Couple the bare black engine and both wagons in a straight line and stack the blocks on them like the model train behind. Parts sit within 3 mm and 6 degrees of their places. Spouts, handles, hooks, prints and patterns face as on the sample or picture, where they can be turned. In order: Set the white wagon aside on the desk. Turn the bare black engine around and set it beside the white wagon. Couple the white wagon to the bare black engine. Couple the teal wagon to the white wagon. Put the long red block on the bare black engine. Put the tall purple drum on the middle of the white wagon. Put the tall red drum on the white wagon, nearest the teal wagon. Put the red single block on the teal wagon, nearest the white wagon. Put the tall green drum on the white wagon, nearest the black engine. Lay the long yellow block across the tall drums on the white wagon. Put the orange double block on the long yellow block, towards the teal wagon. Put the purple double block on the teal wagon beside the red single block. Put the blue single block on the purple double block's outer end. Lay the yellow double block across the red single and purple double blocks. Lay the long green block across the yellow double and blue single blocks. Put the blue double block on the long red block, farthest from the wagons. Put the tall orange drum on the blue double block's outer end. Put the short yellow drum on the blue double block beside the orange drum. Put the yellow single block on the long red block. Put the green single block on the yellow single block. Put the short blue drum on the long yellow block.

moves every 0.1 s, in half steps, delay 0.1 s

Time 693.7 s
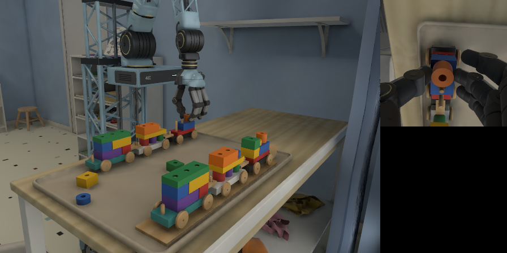C515 R503559535500600500579500439027t500472677i530533678m500522678r470532678e478384574

hold
R500498500t500501500m500498500
Rt500501501m500499500
Rt500500501i500501500m500500499r500501500
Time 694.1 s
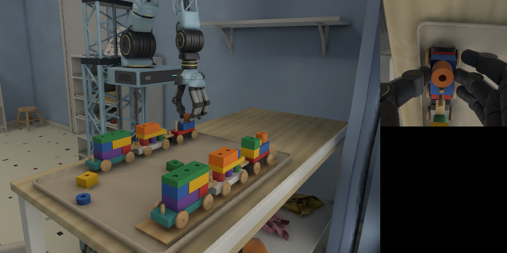C515 R503559534500600500579500439029t500471676i530533678m500523679r470532678e477384574

Ri500502500m500500499r500502500
Rt500499500m500501500
R500496500t500497500i500504500m500503500r500504500
R500488500t500493499i500505500m500508500r500505500
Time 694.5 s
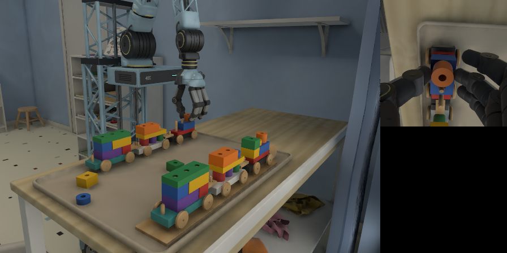C515 R503559534500600500579500439033t500469677i530536678m500525679r470535678e477384574

R500474496i500503500m500509499r500503500
R499458478500502500500t500496499i500501500m500506500r500501500
R496450455500504500500t500499500i500499500r500498500
R493466418500508500500i500498500
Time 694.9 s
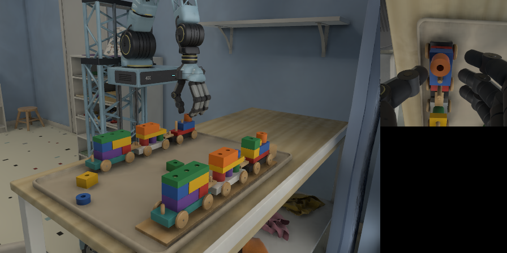C515 R503551530500600499578499437045t500465676i530538678m500532678r470537678e473381578

R489490392500510500500i500497500r500497500
R488512374500514500500i500497500r500497500
R486522373498516499500i500497500r500497500
R486526373498516499500i500497500
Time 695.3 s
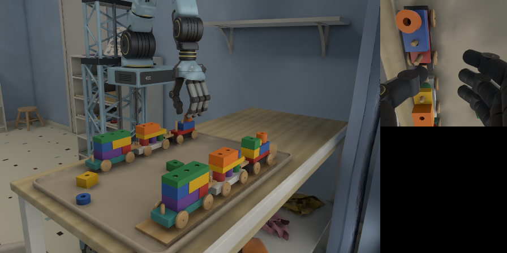C515 R501552506501600500572499430045t500465676i530534678m500533678r470534678e474387565

R488528374498516499500
R489528372498516499500
R488528374498516499500
R488528374496516498500e516558430
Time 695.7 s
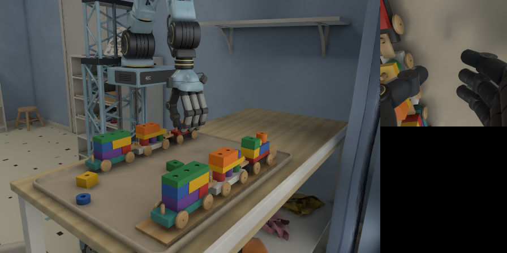C515 R498558479501600500563500423045t500465676i530532678m500533678r470533678e476398548

R488528374496516498500e515562432
R488528374496516500500e509566432
R486528373497516501500e503570429
R488528374496516498500e502574431
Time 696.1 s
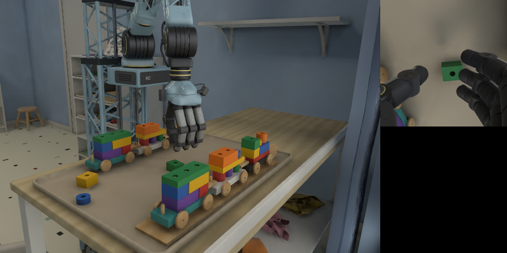C515 R496563453500600499554499416045t500465676i530532678m500533678r470533678e478412534

R489528377496516498500e501576435
R489526388496514498500
R489522401498510499500
R493516427
